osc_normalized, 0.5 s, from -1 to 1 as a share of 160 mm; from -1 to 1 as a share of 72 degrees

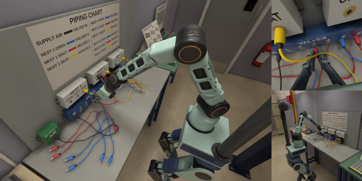R 633 122 59, 56 2 -83, 4 -100 0, 13. Base. Camera 204 568 696, 27 -69 -67, -90 -43 8

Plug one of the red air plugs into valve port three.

[0.120, 0.000, 0.003, 0.002, 0.003, 0.004, 1.00, -0.002, 0.000, 0.000]
